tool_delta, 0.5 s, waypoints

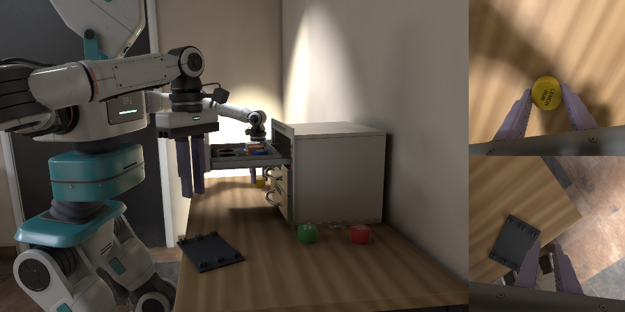R -94 208 689, 1 100 0, -67 0 -74, 22. L 92 384 1390, 1 100 0, 82 -1 57, 51. Base. Camera 417, -1 20 98, 100 4 0

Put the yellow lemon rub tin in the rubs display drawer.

L466428338500497501494 B500500500
